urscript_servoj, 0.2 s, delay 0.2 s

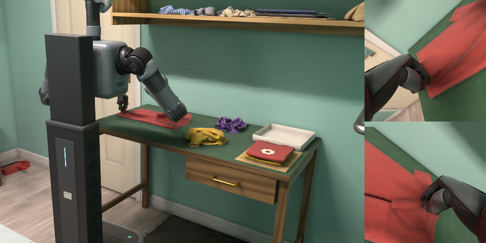R joints 20 32 -42 111 4 -83 62, 556 -135 73, 1 0 -100, 98 -18 1, 0, tips 16 45 120, 24 56 124, 6 57 123, -13 53 121. L joints 5 35 -29 115 14 -68 33, 534 185 43, 0 0 -100, -99 14 0, 0, tips 17 -44 121, 25 -59 125, 6 -58 124, -13 -52 121. Torso joints 681. Base. Camera -1280 -1093 637, 86 41 -29, 44 -90 3
servoj([0.3423, 0.5569, -0.7365, 1.9407, 0.0650, -1.4569, 1.0885]) # right
rq_move(255) # right
set_thumb([0.016, 0.045, 0.120]) # right
set_index([0.024, 0.056, 0.124]) # right
set_middle([0.006, 0.057, 0.123]) # right
set_ring([-0.013, 0.053, 0.121]) # right
servoj([0.0931, 0.6149, -0.5019, 2.0104, 0.2481, -1.1804, 0.5789]) # left
rq_move(255) # left
set_thumb([0.017, -0.044, 0.121]) # left
set_index([0.025, -0.059, 0.125]) # left
set_middle([0.006, -0.058, 0.124]) # left
set_ring([-0.013, -0.052, 0.121]) # left
set_torso([0.681])
set_base([0.000, 0.000, 0.0000])

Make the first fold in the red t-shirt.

servoj([0.3617, 0.5457, -0.7662, 1.8131, 0.0557, -1.3468, 1.1094]) # right
set_thumb([0.021, 0.066, 0.109]) # right
set_index([0.023, 0.041, 0.118]) # right
set_middle([0.006, 0.050, 0.120]) # right
servoj([0.1041, 0.6017, -0.5154, 1.9617, 0.2374, -1.1454, 0.5770]) # left
set_thumb([0.020, -0.067, 0.109]) # left
set_index([0.024, -0.040, 0.117]) # left
set_middle([0.006, -0.050, 0.120]) # left
set_torso([0.680])
set_base([0.000, 0.000, -0.0004])
